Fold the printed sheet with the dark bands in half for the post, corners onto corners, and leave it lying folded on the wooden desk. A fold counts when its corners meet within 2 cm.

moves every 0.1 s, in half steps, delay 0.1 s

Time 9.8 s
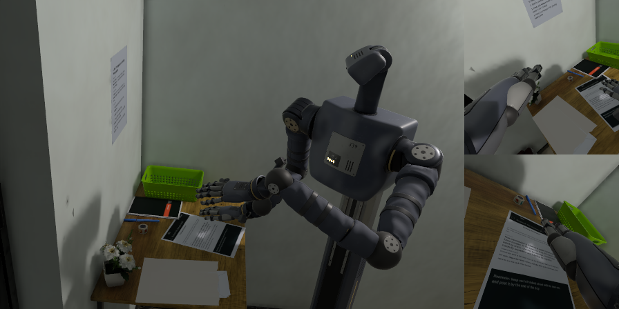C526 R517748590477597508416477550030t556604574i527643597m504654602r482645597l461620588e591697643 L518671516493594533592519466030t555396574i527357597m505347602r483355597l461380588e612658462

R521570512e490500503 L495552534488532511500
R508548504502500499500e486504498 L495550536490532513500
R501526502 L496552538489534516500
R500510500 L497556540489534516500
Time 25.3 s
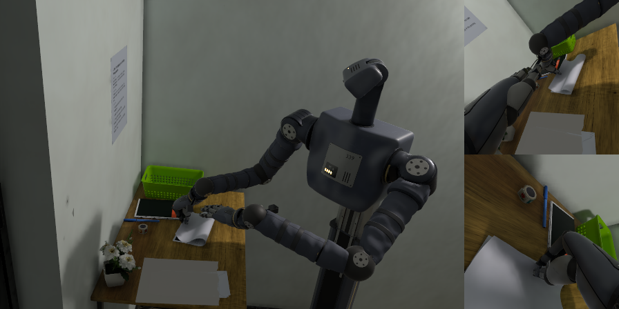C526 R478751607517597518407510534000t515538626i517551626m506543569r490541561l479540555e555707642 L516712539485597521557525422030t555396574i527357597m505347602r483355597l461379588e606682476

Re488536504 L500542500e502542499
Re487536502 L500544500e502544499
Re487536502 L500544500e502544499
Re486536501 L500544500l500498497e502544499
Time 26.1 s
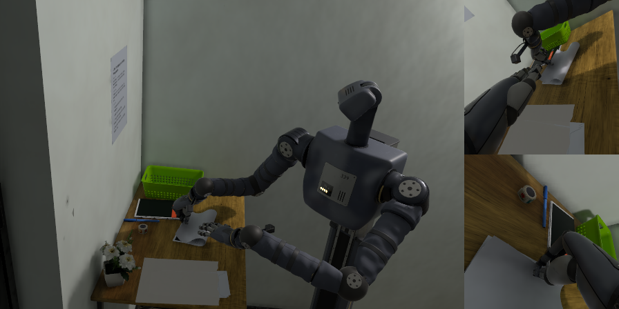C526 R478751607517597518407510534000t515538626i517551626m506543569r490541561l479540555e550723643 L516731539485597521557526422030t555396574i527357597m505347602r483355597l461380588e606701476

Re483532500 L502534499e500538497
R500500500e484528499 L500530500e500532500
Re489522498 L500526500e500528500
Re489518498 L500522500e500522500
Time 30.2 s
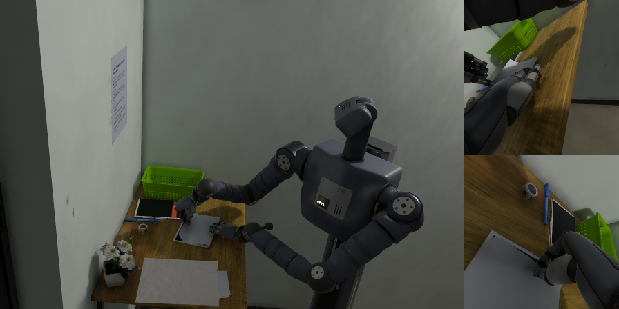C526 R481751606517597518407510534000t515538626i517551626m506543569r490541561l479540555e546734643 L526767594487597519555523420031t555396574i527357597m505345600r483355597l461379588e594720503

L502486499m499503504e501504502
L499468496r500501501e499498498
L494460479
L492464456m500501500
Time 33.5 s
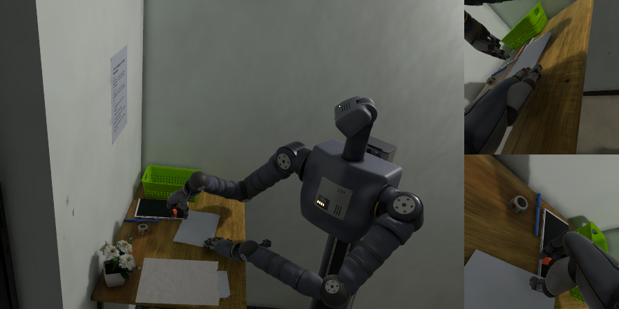C526 R473744608516597518406509534022t515521624i515572625m506543574r490540566l479539559e538731642 L522766567486597519555524420028t555396574i527357597m505350606r482356598l460379588e601718487

R500416510494488529500 L501470472501500502500m500502501
R499438516494486532500 L507456450509500506500m499495495
R496458521492486533500 L511448432513500508500m499493494
R492466523492488533500 L513444428514500509500m499494494
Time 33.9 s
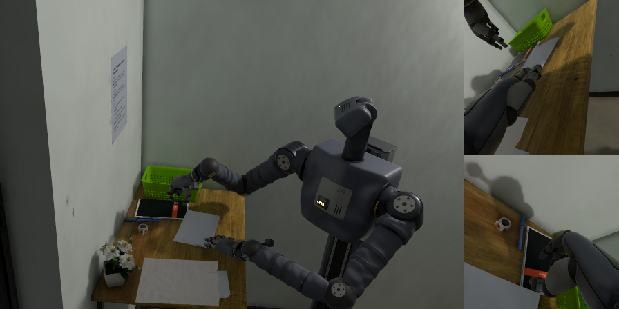C526 R471728610494599514404490525022t515521624i515572625m506543574r490540566l479539559e539727649 L522758559484596523555528421027t555396574i527357597m505351606r482355598l460379588e603716482

R490468527492488533500 L513444430514500509500
R490468530495488534500 L511444432514500509500m500498497
R494474525495490526500 L511446432514500509500m500497497
L513446430514500509500l500501501
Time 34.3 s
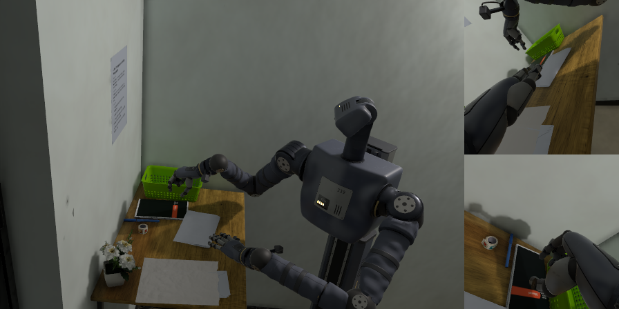C526 R468721616469595507407469518022t515521624i515572625m506543574r490540566l479539559e551729654 L525746545477592533552540425029t555396574i527357597m504349605r482355598l460379588e613714470

R498498501 L511458444512502506500l500498497e534492472
R497502500501500502500 L504480472m500499498
R498502501 L498496494500500500500m500500499
Lm500501500
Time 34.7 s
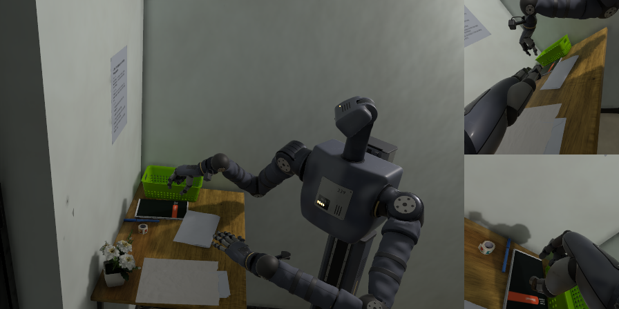C526 R468720616466594506408466517022t515521624i515572625m506543574r490540566l479539559e555730654 L526738535473588539550547427030t555396574i527357597m504346601r482355598l461380588e620713465

hold
hold
hold
hold
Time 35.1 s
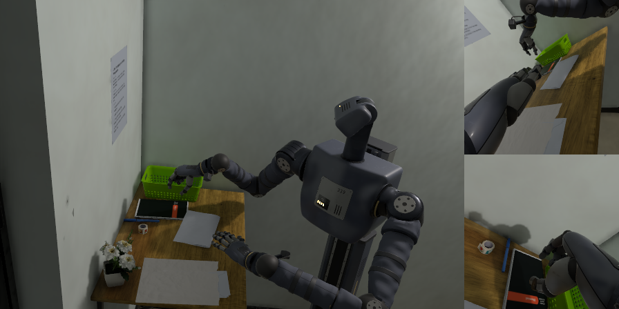C526 R468720616466594506408465517022t515521624i515572625m506543574r490540566l479539559e555730654 L526738536473588538550547427029t555396574i527357597m504347602r482355598l461379588e620713465

hold
hold
hold
hold
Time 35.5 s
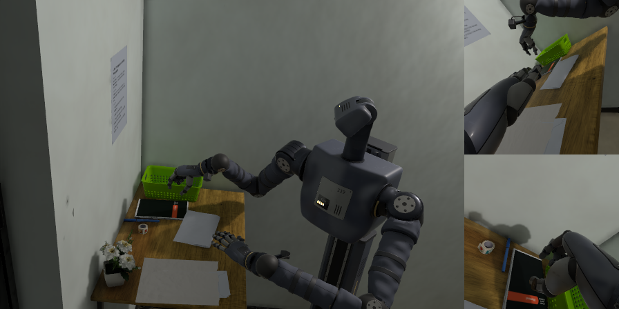C526 R468720617466594506408465517022t515521624i515572625m506543574r490540566l479539559e555730654 L526738536473589538550547427029t555396574i527357597m504347602r482355598l461379588e620713465

hold
hold
hold
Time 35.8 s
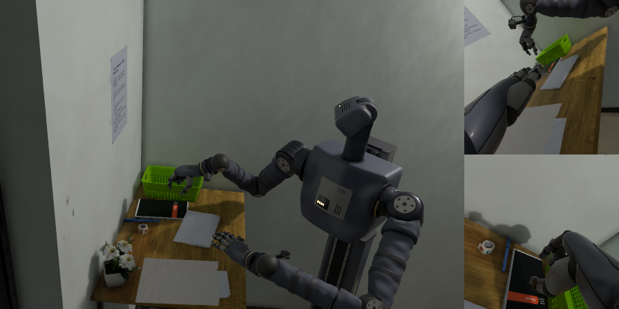C526 R468720617466594506408465517022t515521624i515572625m506543574r490540566l479539559e555730654 L526739536473589538550547427029t555396574i527357597m504347602r482355598l461379588e620713465

hold
hold
hold
Ll500501501
Ll499498497
done
